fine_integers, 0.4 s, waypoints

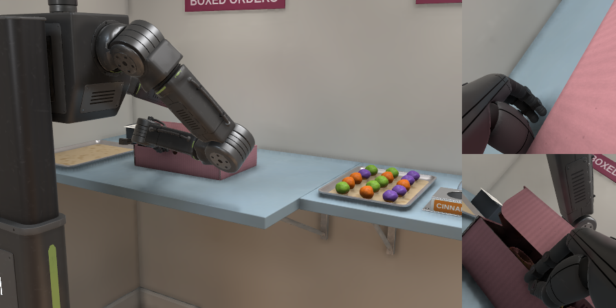R 422 46 925, 53 26 -81, 73 36 59, 0, tips 11 36 102, 19 41 105, 4 42 105, -10 38 100, -23 43 92. L 703 19 872, 4 -2 -100, -91 42 -5, 31, tips 13 -17 105, 17 -61 106, 3 -61 105, -11 -61 103, -23 -62 92. Base. Camera -760 -1003 1262, 81 54 -22, 55 -83 0
42243,4552,92542,14342,23044,7544,0,1104,3582,10197,1884,4079,10512,363,4153,10492,-961,3767,10015,-2278,4312,9169,70254,1946,87208,-16792,26249,-676,3072,1304,-1728,10484,1749,-6061,10560,347,-6059,10519,-1082,-6147,10267,-2277,-6247,9208,0,0,0

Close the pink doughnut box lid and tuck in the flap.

45924,4787,93563,14135,22145,8401,0,1129,3647,10173,1838,3973,10518,296,4014,10454,-1073,4215,10189,-2335,4362,9207,70248,1856,87186,-16794,26180,-728,3438,1504,-1328,10384,1746,-6065,10558,371,-6052,10514,-1079,-6151,10264,-2335,-6182,9195,-14,-4,0
